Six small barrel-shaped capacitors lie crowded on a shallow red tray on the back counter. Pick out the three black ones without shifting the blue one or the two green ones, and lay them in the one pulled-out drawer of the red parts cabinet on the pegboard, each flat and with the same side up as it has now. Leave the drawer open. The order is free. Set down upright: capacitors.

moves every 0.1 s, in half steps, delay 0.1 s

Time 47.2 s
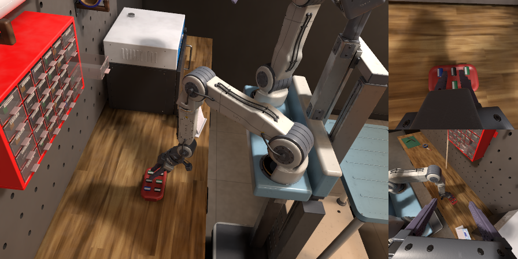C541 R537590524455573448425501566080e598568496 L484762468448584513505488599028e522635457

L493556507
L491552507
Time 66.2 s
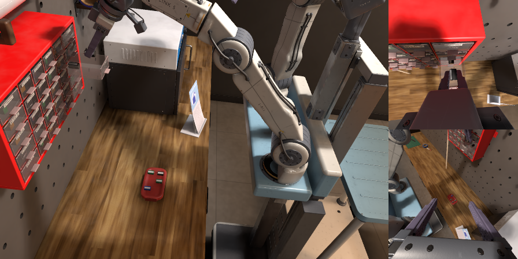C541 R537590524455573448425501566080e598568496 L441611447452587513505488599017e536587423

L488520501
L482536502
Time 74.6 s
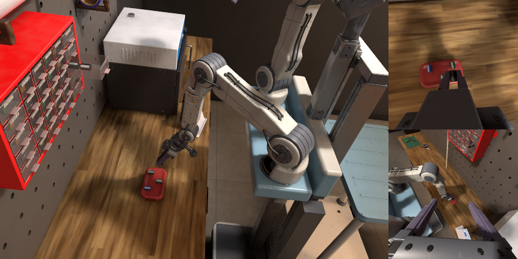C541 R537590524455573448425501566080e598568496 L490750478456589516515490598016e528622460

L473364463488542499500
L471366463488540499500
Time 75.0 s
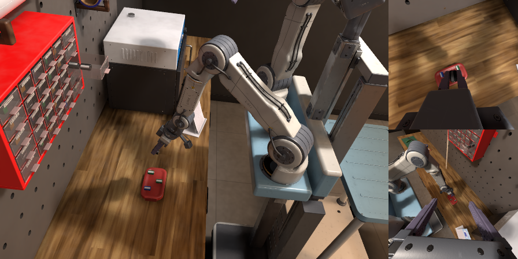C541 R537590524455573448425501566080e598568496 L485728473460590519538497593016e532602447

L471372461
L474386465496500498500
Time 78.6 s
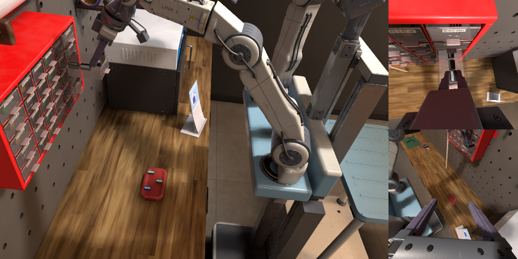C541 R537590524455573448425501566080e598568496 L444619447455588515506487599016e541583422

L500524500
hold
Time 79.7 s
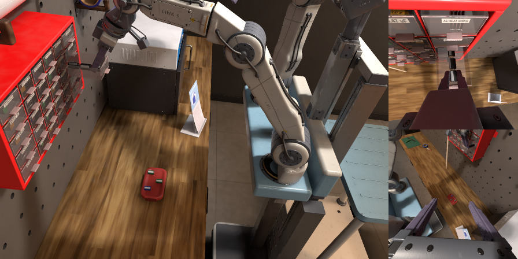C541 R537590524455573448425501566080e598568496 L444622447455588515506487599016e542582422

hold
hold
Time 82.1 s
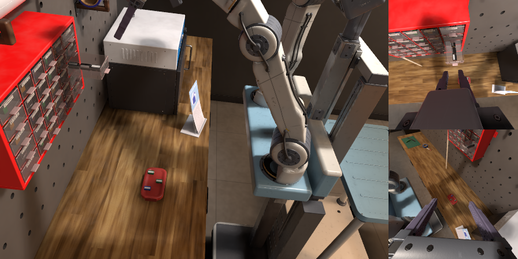C541 R537590524455573448425501566080e598568496 L463594444455589503506500600024e551577423

hold
hold
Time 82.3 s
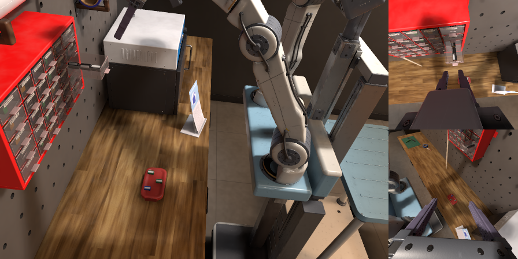C541 R537590524455573448425501566080e598568496 L463594444455589503506500600024e551577423

done
